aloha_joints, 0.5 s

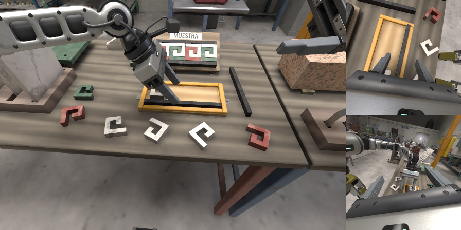R joints 43 33 -5 99 -56 88 -66, 417 -138 282, -11 99 -7, 91 13 40, 110. L joints 90 37 -92 98 -73 58 -32, 460 26 81, 2 -56 -83, -100 -3 0, 66. Torso joints 361. Base. Camera 117 5 380, 64 5 -76, 7 -100 0
[1.573, 0.642, -1.607, 1.711, -1.272, 1.020, -0.566, 0.60, 0.754, 0.569, -0.092, 1.736, -0.981, 1.530, -1.148, 1.00, 0.361, 0.000, 0.000, 0.000]

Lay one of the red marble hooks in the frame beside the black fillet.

[1.668, 0.956, -1.657, 1.882, -1.282, 1.128, -0.534, 0.60, 0.762, 0.570, -0.093, 1.735, -0.980, 1.530, -1.142, 1.00, 0.359, 0.000, 0.000, 0.000]
